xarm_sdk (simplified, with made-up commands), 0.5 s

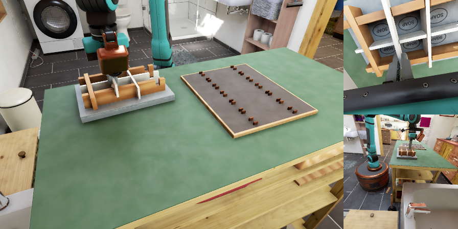R 708 -90 947, 0 0 -100, -45 89 0, 5. Base. Camera 1261 112 1253, -79 -4 -62, -5 100 0
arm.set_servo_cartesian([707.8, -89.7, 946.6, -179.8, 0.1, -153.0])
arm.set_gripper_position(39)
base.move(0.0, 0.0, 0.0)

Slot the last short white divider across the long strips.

arm.set_servo_cartesian([707.4, -90.0, 931.7, -179.8, 0.1, -153.0])
arm.set_gripper_position(0)
base.move(0.0, 0.1, 0.0)
